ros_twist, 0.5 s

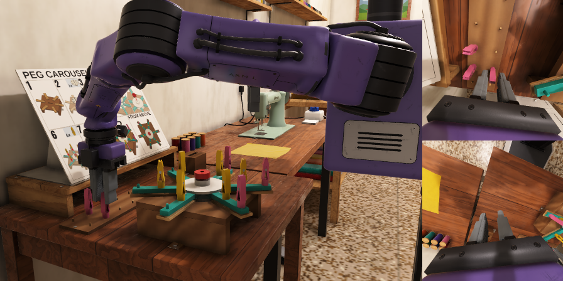R 380 -261 216, 0 0 -100, -45 89 0, 24. L 588 181 59, 0 0 -100, -100 7 0, 24. Base. Camera 69 793 346, 38 -90 -21, -92 -39 -1

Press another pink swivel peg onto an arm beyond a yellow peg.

right_twist: {linear: {x: 0.000, y: 0.000, z: 0.000}, angular: {x: 0.00, y: 0.00, z: 0.00}}
right_gripper: {position: 0.024}
left_twist: {linear: {x: 0.000, y: -0.001, z: 0.052}, angular: {x: 0.00, y: 0.00, z: 0.00}}
left_gripper: {position: 0.000}
cmd_vel: {linear: {x: 0.000, y: 0.000}, angular: {z: 0.000}}
